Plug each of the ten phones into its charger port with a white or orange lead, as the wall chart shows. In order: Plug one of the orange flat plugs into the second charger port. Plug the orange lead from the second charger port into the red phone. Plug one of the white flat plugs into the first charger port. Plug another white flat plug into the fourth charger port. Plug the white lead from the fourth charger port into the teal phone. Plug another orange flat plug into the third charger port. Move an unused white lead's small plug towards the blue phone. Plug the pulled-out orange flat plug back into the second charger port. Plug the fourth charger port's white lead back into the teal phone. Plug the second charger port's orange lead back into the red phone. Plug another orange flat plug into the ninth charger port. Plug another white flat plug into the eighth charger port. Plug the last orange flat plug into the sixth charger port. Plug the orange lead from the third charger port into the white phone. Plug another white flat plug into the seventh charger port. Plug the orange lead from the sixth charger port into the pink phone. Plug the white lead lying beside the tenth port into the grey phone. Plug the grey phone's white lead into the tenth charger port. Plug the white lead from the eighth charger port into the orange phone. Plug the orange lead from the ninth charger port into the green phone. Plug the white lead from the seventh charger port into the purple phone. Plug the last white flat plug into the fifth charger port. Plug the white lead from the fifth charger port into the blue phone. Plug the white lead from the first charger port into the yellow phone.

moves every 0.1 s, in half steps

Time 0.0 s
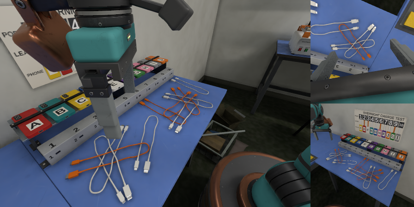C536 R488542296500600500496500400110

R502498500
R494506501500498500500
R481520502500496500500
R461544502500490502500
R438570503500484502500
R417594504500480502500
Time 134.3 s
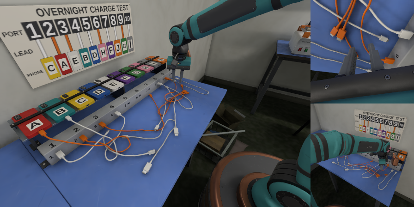C536 R532591416502599510402499522026

R575504486491606502500
R569506487493596503500
R560508489495582503500
R543514491496560501500
R528520494498540502500
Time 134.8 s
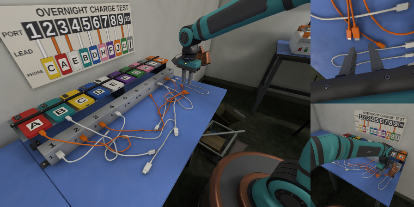C536 R544592414504600504432500574026

R515518495
hold
hold
hold
hold
R503510503
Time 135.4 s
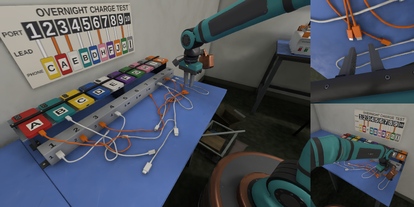C536 R546595414504600503439500580026

R505522505498498502500
R506534510498496502500
R504538509
R505536505500496502500
R502530500
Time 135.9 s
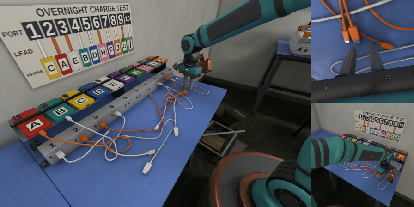C536 R546601415503600502438501578026

R495520493
R489508487
R489502487
hold
R503498486
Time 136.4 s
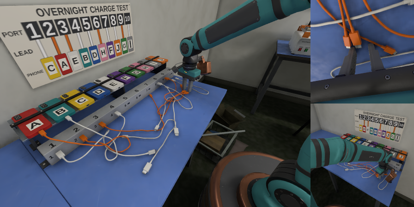C536 R544604414503600502438500578026

R513496480
R513496480
hold
R496494491
R485492493
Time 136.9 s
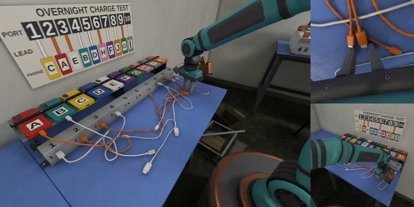C536 R546603411503600502438500578026

R478492489
R477494485
R475496482
R477496483
R483498486
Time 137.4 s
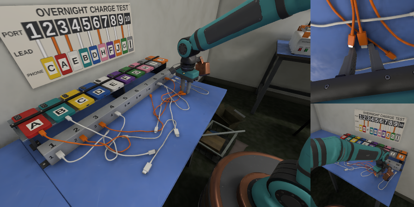C536 R541603409503600502438500578026

R490498492
hold
hold
hold
hold
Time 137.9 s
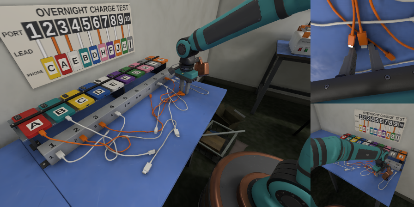C536 R540603408503600502438500578026

hold
hold
hold
R504484499500502500500
R502474500500504502496
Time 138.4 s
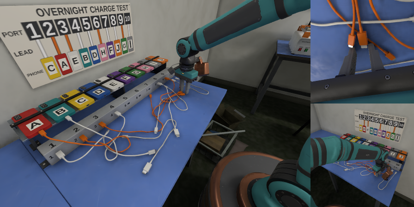C536 R540602408503600502438500578024

R491470496500508502500
R476476488497508503500
R467486484498508502500
R467492484498506502500
R478496487
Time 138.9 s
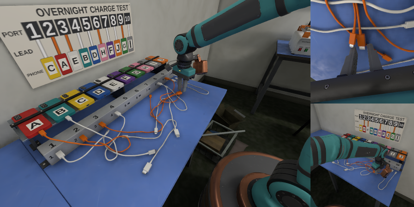C536 R535599407502600501442501581022

hold
R497498495
hold
hold
hold
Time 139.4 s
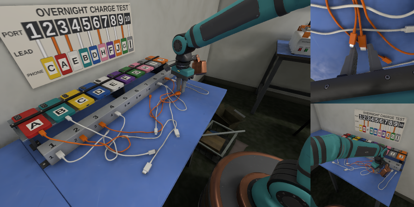C536 R534599406502600501442501581022

R513498507
R522496513
R527486516
R524472513
R513464507
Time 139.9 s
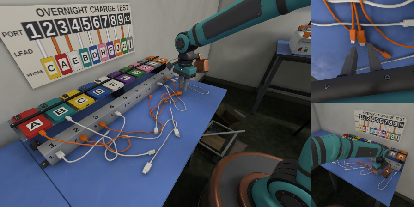C536 R538597408502600500442501581022

R504464501
R500474498
hold
hold
R500496498
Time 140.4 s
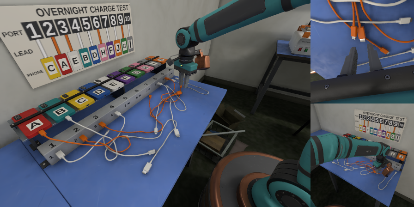C536 R538593409502600501442501581022

hold
hold
R484504498502502498503
R469510501505502497500
R455518500505504497500
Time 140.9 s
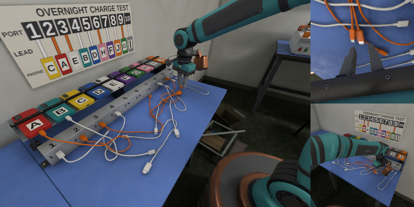C536 R535594409503600502443500582025

R455524500505502497500
R467528499
R480530498
R496522491
R505512485
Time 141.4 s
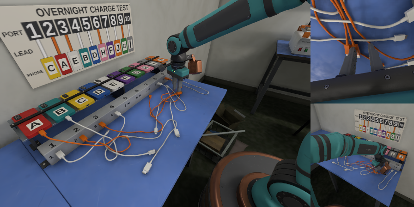C536 R530600409504600503443500582025

R513502480
R515498479
hold
hold
hold
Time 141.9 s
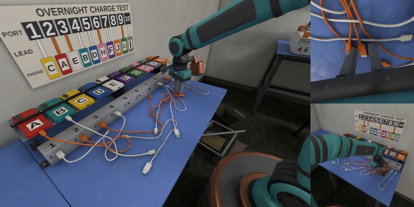C536 R532600406504600503443499582025

hold
hold
R504506499503502495500
R504514499507502489475
hold
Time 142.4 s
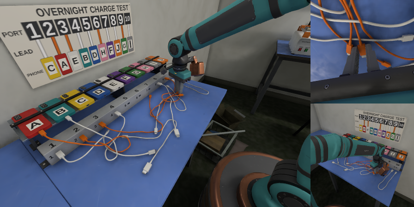C536 R532601406507600505444500583015

hold
hold
hold
R502500498
hold
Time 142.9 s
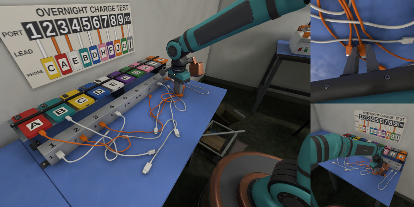C536 R532602406509599506444500583015

hold
hold
hold
hold
hold
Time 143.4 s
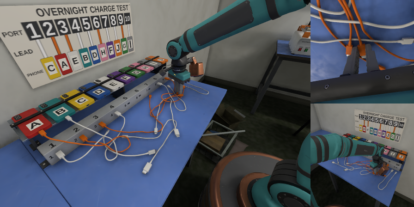C536 R532602406509599506444500583015

hold
hold
hold
hold
hold
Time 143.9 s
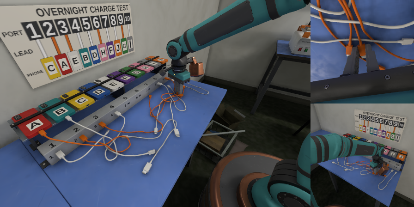C536 R532602406509599506444500583015

hold
hold
R502498498500500500510
R502498498500500500506
hold
hold
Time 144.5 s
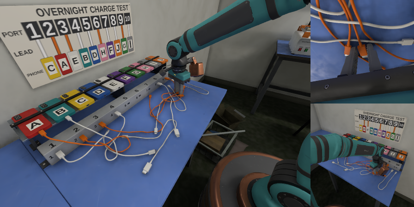C536 R532602406509599506444500583021

R500498498502500498500
R502500498506500493500
R502502498509500488500
R504504499509500486500
R504502499509500486500
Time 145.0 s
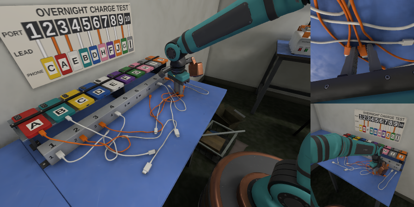C536 R532603406513599509444500583021

R502500498
hold
hold
R502498500500500500479
hold
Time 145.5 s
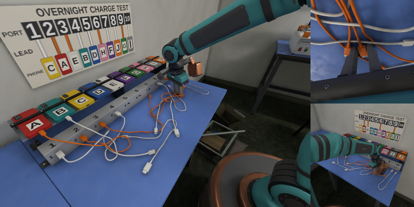C536 R532603406517598512444500583017

hold
hold
hold
hold
R502480498500496500500
R504458501500490500500
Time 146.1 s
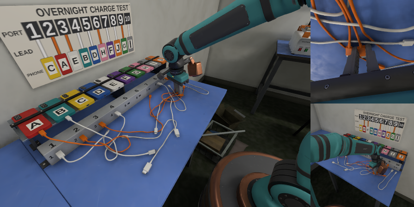C536 R532602406517598511443500582015

R502424500502474498500
R500400498502458498500
R493386492505440497500
R487386487505426495500
R477398476507416495500
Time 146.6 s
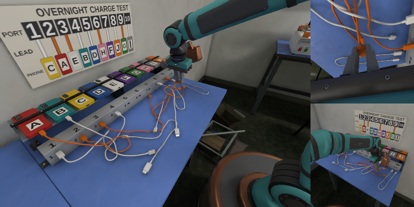C536 R531584405514597519420500560015

R464412467507412495500
R452432457509414498500
R445448451509418498500
R449466454506434499500
R461476463504450501500
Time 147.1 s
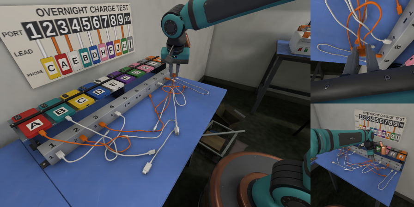C536 R522573398504596529401501511015

R477486476502470502500
R489492487
hold
hold
hold
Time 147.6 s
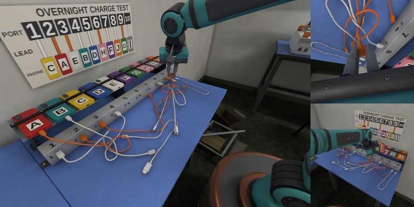C536 R520572396500596529400500502015

hold
hold
hold
R492500492500488498500
R480504487502476498500
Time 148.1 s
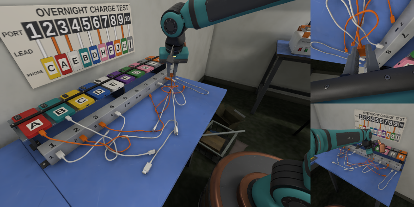C536 R520572396500596529400500499015

R462510477502458498500
R449514472502444498500
R440518466502434498500
R435520463502428498500
R431520460504424501500
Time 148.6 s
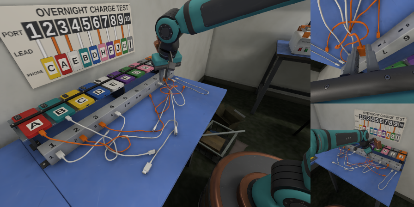C536 R509576390491595529407503462015

R431522460504424501500
R430530464504426501500
R431540468504432501500
R436550475502444502500
R444558483500456502500
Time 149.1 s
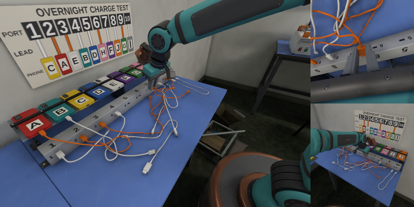C536 R496583385479595525433504426015

R457554488500468502500
R469544493500478502500
R480528496500486502500
hold
hold
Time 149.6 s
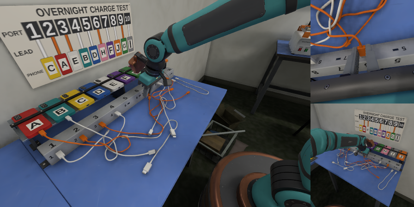C536 R491591384475594521443503418015

R500500498
hold
hold
hold
hold
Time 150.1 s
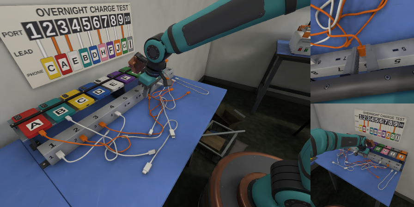C536 R491591384475594521443503418015

R498510502
R493522505500502498500
R488530508
R486530509
R490520506
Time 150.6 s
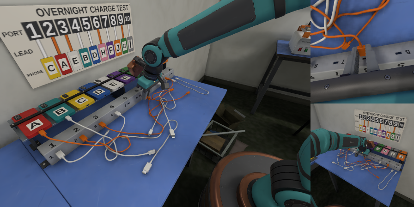C536 R489595385476595521443504418015

hold
hold
hold
hold
R498498500502500502500
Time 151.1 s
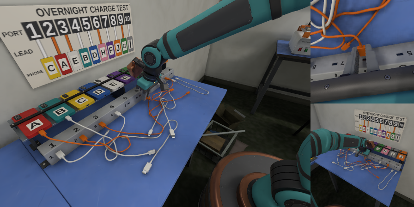C536 R489596385476595521443504418015

R495498503
R490498506503500505500
R488498508
R488498508
R488496508
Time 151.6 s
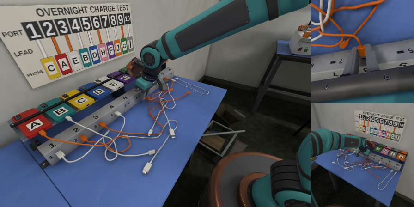C536 R487596387474594523442504418015

R488496508
R486498509
R486498509
R488498510
hold
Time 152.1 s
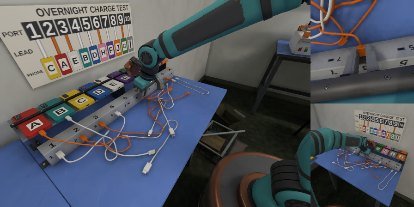C536 R485596388475594522442504418015

hold
R495498503
R495498503502500502510
R496498501502500502509
R500498498
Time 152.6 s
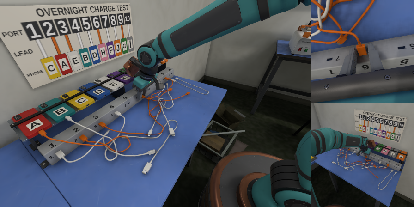C536 R484596389475594522442504418024

R507496495
R508492493
R507476495500502500500
R508458492500510500500
R512454482500534502500
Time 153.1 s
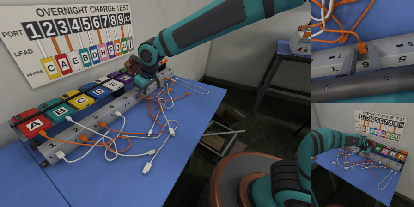C536 R485593388475594523441504420024

R521462472501560504489
R529478461501584504500
R532494456503596507500
R533502454503598505500
R532508456505592505500
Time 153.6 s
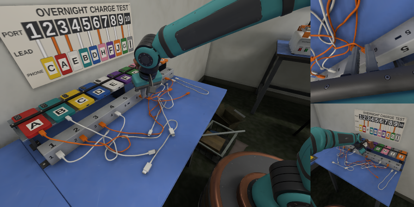C536 R490590381487593534408501462013

R526516467503574503500
R520522476503552503500
R511518486
hold
hold
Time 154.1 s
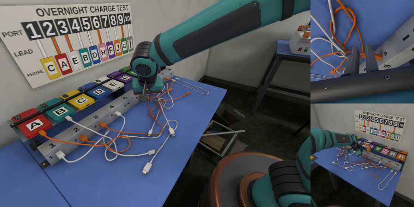C536 R493594377496592538401500489013

R502500498
hold
hold
R501510504
R502522509498502502500
R501536513
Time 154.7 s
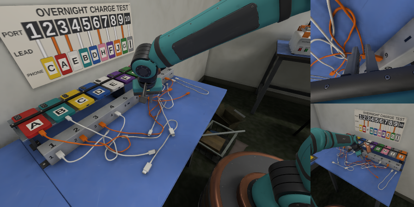C536 R493596378496593538401500490013

R503542515
R501538515
R501532513
R500520508
hold
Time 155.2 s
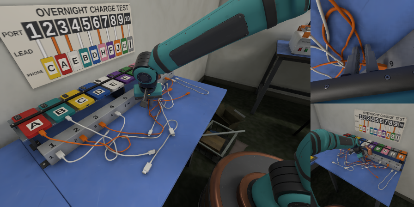C536 R493603380496593537400500490013

hold
R502498500500500500487
hold
hold
hold
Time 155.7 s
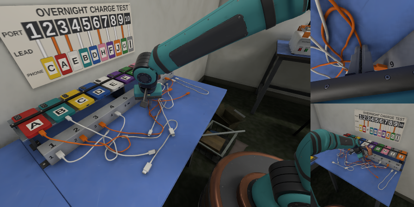C536 R493603381496593537400500490002

hold
hold
R496494483500494500500
R487490464500488500500
R479490440500478500500
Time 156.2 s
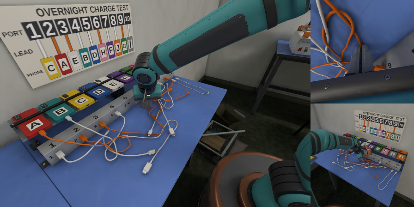C536 R492602378495593537401500487002

R468492421500472500500
R463498410500468500500
R461500409500468500500
R464502420500474502500
R473502439500480502500
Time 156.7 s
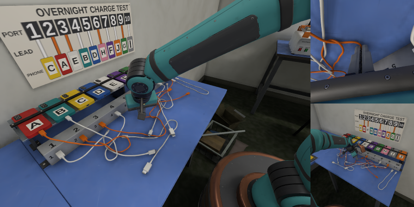C536 R485602363489593536405501468002

R482500461498488502500
hold
hold
hold
hold
